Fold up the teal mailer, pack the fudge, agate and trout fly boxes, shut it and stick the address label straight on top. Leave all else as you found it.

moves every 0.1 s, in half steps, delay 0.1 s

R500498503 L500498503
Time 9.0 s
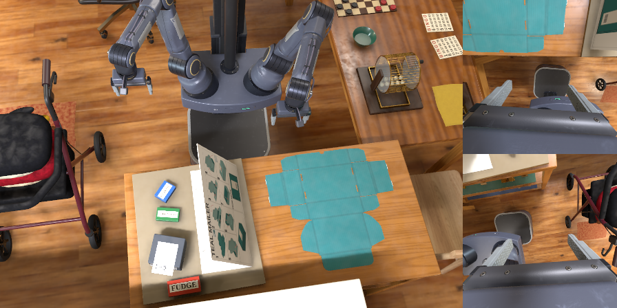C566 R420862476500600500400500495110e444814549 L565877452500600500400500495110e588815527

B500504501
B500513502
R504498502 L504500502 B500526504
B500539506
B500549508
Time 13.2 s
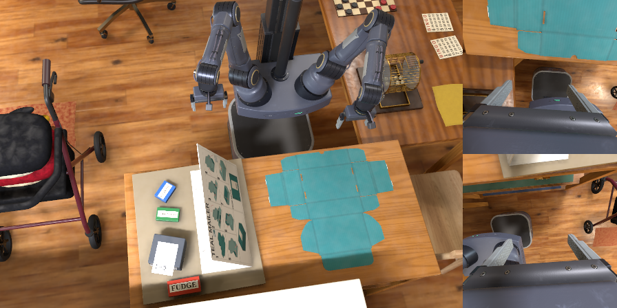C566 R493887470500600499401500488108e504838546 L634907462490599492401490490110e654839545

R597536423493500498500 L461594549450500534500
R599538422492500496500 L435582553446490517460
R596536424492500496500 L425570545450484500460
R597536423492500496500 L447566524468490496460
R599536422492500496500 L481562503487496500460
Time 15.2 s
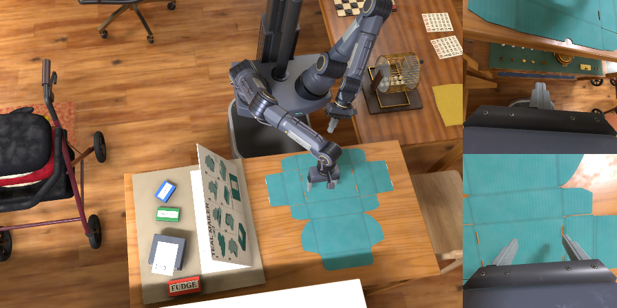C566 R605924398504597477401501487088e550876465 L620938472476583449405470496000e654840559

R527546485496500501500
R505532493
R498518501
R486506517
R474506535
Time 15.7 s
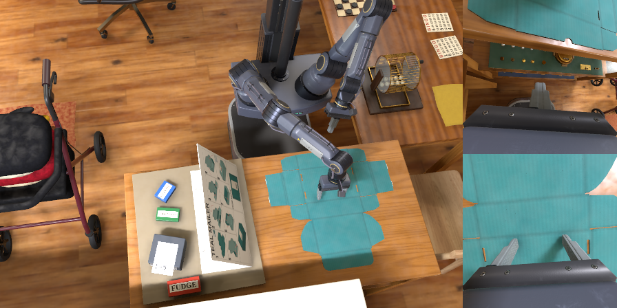C566 R611932395503597475401500488088e552878464 L620937472476583449405470496000e654840559

R467506544
R465506545
R464506547e448468510
R465506548e449472511
R465506545
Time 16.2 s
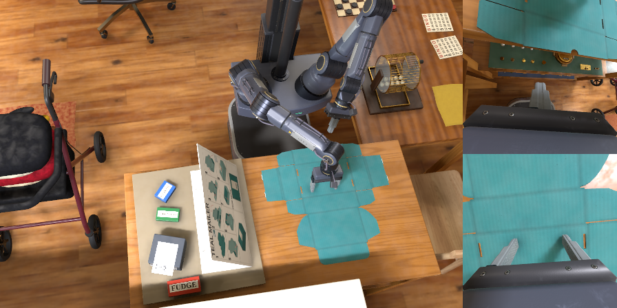C566 R604932406503597474401500487088e538867468 L620938472476583449405470496000e654840559

R468506543
R478506529
hold
R494506505
hold
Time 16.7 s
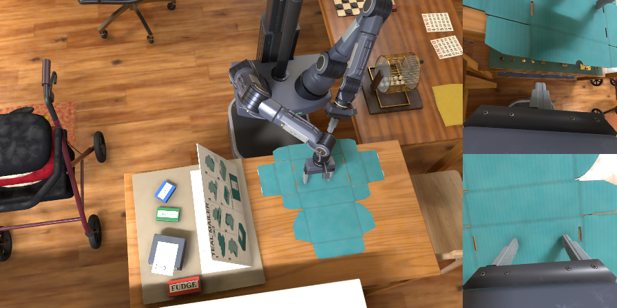C566 R599932412503597474401500487088e533863470 L620938472476583449405470496000e654840559

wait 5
L498498501
hold
hold
R496508501 L502512475500498500500
R496510501 L507526447
R497510500 L508534433
L508524438
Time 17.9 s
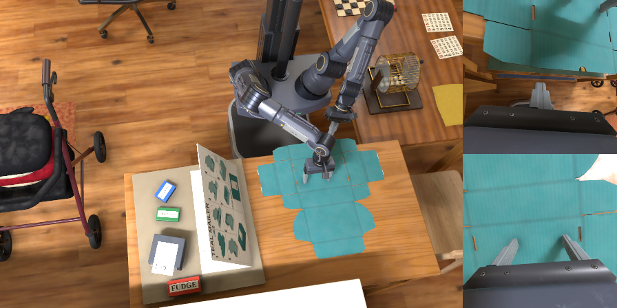C566 R599932413503597475401500487088e533864470 L621941464476583449405470495000e655839545

L506474466
L502420490
L501400486500498500500
L503408466506500500500
L506434448511502501500
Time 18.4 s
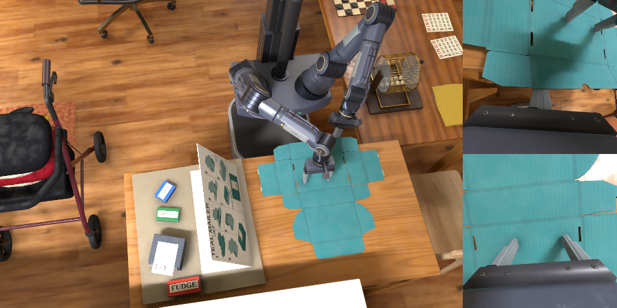C566 R599932412503597474401500488088e533863470 L623929456477583450405470494000e655839549

L505454441514502501500
L505472438514502501500
L504486439511502501500
L506500445511502501500
L505508456511502501500
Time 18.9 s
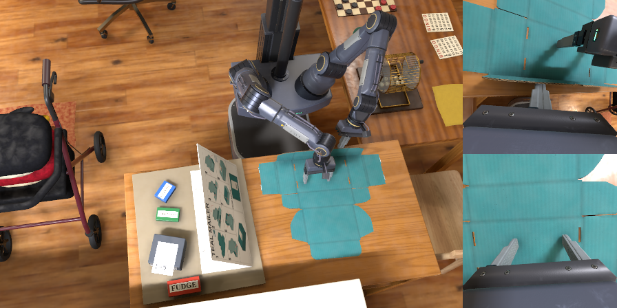C566 R599932412503597474401500488088e533864470 L625921441475589462405470492000e655840533

L502508472
L500502494503500500500
L495484531
R495508504501498502508 L494466558
R499496508 L507444554
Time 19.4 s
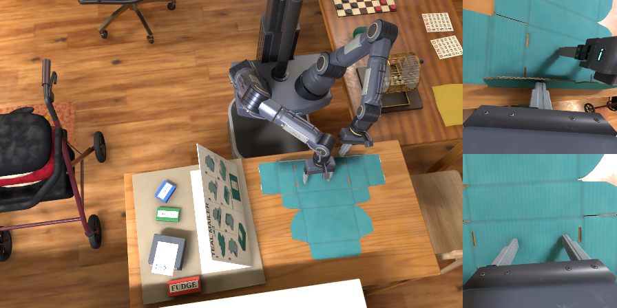C566 R599932412503597474401500488088e533863470 L625920441474591467405470492000e655840535

R502484512 L529434531500500500540
R504480507 L561444488500500500540
R502488509503500500500 L586464453498500504540
R508500538514500501500 L595478433497504518540
R514504572527500504500 L588484428494508536540
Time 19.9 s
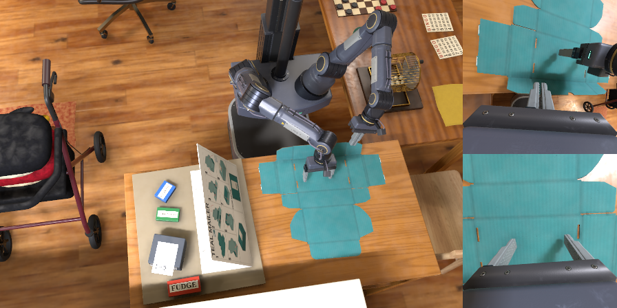C566 R600930415503597477401500488096e533863471 L639907439472590466406467492017e657841535

R514504591532500504500 L574490429490510547540
R511504593529500504500 L561496433488510554537
R505502593520500502500e488490508 L547498434488510557500
R495502593e477480517 L540500432488510557500
R490500593 L520508425487510559500
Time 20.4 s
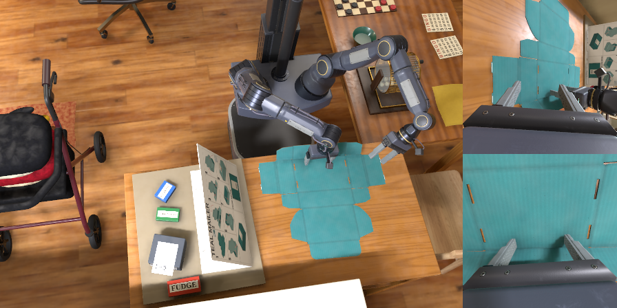C566 R603931438500600499401500487096e532860474 L657905421432564464430429504076e671856512

R488500591503500500500 L498516420488510560500
R491500582 L477522420490508553500
R490502566500500500500 L465524428493506545500
R493508538494500500500 L471514456495504528500
R496516514487500498500 L484504485
